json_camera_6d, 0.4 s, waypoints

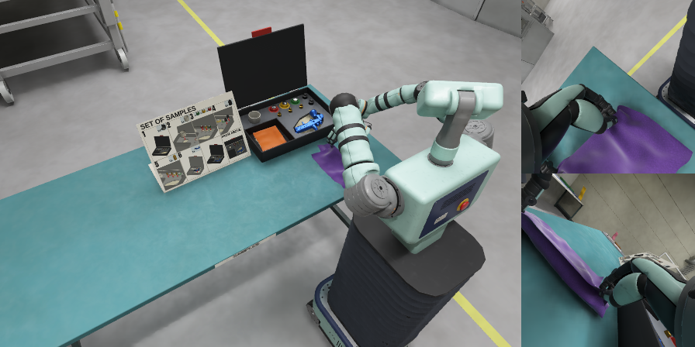R 326 -138 1645, -34 76 55, -79 9 -61, 0, tips 13 37 102, 18 46 104, 4 45 104. L 414 -28 1548, -28 76 59, -81 14 -57, 0, tips 13 -37 102, 17 -48 104, 4 -48 104. Base. Camera 1180, 0 -66 -75
{"right": {"position": [0.326, -0.138, 1.645], "rotation": [0.512, 0.643, -0.570, -0.788, 0.086, -0.610], "gripper": 0.000, "thumb": [0.013, 0.037, 0.102], "index": [0.018, 0.046, 0.104], "middle": [0.004, 0.045, 0.104]}, "left": {"position": [0.414, -0.028, 1.548], "rotation": [0.515, 0.637, -0.574, -0.810, 0.141, -0.570], "gripper": 0.000, "thumb": [0.013, -0.037, 0.102], "index": [0.017, -0.048, 0.104], "middle": [0.004, -0.048, 0.104]}, "base": [0.000, 0.000, 0.000]}

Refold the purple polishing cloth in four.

{"right": {"position": [0.339, -0.135, 1.660], "rotation": [0.512, 0.641, -0.572, -0.779, 0.066, -0.624], "gripper": 0.000, "thumb": [0.014, 0.050, 0.096], "index": [0.017, 0.037, 0.100], "middle": [0.004, 0.042, 0.103]}, "left": {"position": [0.427, -0.026, 1.562], "rotation": [0.515, 0.642, -0.568, -0.800, 0.124, -0.587], "gripper": 0.000, "thumb": [0.015, -0.049, 0.097], "index": [0.017, -0.038, 0.101], "middle": [0.004, -0.043, 0.102]}, "base": [0.000, 0.000, 0.000]}
